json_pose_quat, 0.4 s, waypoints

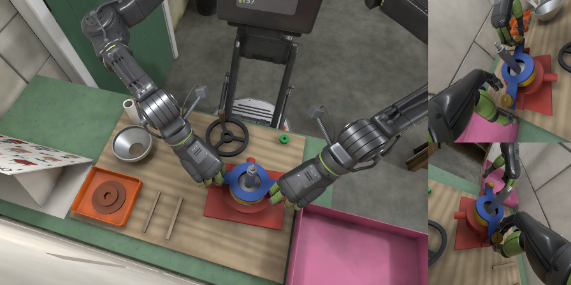R 548 -35 147, 0 1 -100, 43 90 0, 22, tips 14 30 125, 24 67 126, 6 66 126, -10 41 66, -21 39 59. L 549 162 147, 0 1 -100, -68 73 1, 68, tips 25 8 122, 23 -75 126, 6 -75 125, -10 -40 66, -22 -39 60. Base. Camera 778 64 787, -43 -15 -89, -27 96 -3
{"right": {"position": [0.548, -0.035, 0.147], "rotation": [0.001, -0.222, -0.975, -0.002], "gripper": 0.022, "thumb": [0.014, 0.030, 0.125], "index": [0.024, 0.067, 0.126], "middle": [0.006, 0.066, 0.126], "ring": [-0.010, 0.041, 0.066], "little": [-0.021, 0.039, 0.059]}, "left": {"position": [0.549, 0.162, 0.147], "rotation": [0.002, -0.365, 0.931, 0.004], "gripper": 0.068, "thumb": [0.025, 0.008, 0.122], "index": [0.023, -0.075, 0.126], "middle": [0.006, -0.075, 0.125], "ring": [-0.010, -0.040, 0.066], "little": [-0.022, -0.039, 0.060]}, "base": [0.000, 0.000, 0.000]}

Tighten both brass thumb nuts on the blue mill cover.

{"right": {"position": [0.548, -0.035, 0.146], "rotation": [0.002, -0.218, -0.976, -0.002], "gripper": 0.004, "thumb": [0.019, 0.062, 0.110], "index": [0.021, 0.048, 0.120], "middle": [0.005, 0.046, 0.117], "ring": [-0.010, 0.041, 0.060], "little": [-0.020, 0.040, 0.055]}, "left": {"position": [0.550, 0.161, 0.147], "rotation": [0.002, -0.367, 0.930, 0.005], "gripper": 0.042, "thumb": [0.015, -0.019, 0.125], "middle": [0.006, -0.076, 0.125], "little": [-0.021, -0.039, 0.059]}}
